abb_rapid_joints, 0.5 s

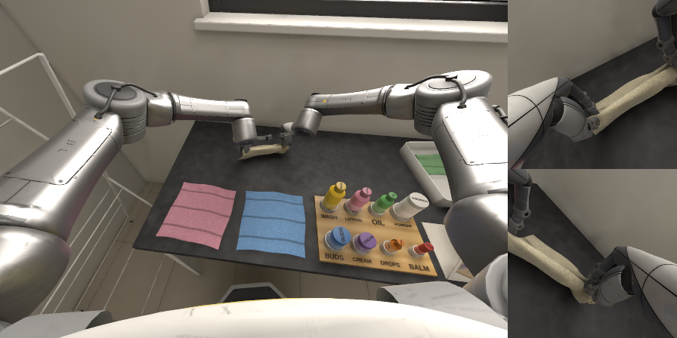R joints 77 47 -98 74 -120 34 -121, 734 -192 82, 1 0 -100, 99 14 1, 0, tips 19 53 131, 24 60 136, 6 63 136, -11 55 132. L joints 83 22 -96 69 -128 59 -90, 707 -8 83, 0 0 -100, -99 -14 0, 0, tips 19 -50 130, 24 -67 136, 7 -66 135, -11 -60 132. Torso joints 802. Base. Head -4 52. Camera 133 -7 693, 61 -4 -79, -7 -100 0
T_ROB_R: MoveAbsJ [77.4,47.3,-98.4,74.2,-119.7,33.5,-121.5], vmax, fine, tool0;
T_ROB_R: g_MoveTo 0.0;
T_ROB_R: Set_thumb [19.3,53.3,130.7];
T_ROB_R: Set_index [24.1,59.8,135.6];
T_ROB_R: Set_middle [6.0,62.5,135.7];
T_ROB_R: Set_ring [-11.1,54.8,131.7];
T_ROB_L: MoveAbsJ [83.0,22.4,-96.0,68.8,-127.9,59.3,-89.8], vmax, fine, tool0;
T_ROB_L: g_MoveTo 0.2;
T_ROB_L: Set_thumb [18.8,-50.0,130.2];
T_ROB_L: Set_index [24.0,-66.6,135.9];
T_ROB_L: Set_middle [6.8,-66.1,135.0];
T_ROB_L: Set_ring [-11.2,-60.0,131.6];
Set_torso [802.2];
Set_base [0.0,0.0,0.0];
Set_head [-4.0,52.0];

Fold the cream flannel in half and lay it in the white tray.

T_ROB_R: MoveAbsJ [74.4,49.1,-97.6,81.0,-129.4,35.7,-112.7], vmax, fine, tool0;
T_ROB_R: Set_thumb [21.0,75.8,117.2];
T_ROB_R: Set_index [21.6,39.9,126.0];
T_ROB_R: Set_middle [6.0,50.8,130.0];
T_ROB_R: Set_ring [-11.1,54.7,131.7];
T_ROB_L: MoveAbsJ [81.5,21.6,-97.7,74.0,-131.8,61.8,-82.9], vmax, fine, tool0;
T_ROB_L: g_MoveTo 0.0;
T_ROB_L: Set_thumb [20.7,-70.4,119.7];
T_ROB_L: Set_index [21.9,-45.4,127.2];
T_ROB_L: Set_middle [6.3,-56.3,130.8];
T_ROB_L: Set_ring [-11.2,-60.6,131.6];
Set_base [0.0,0.1,0.0];
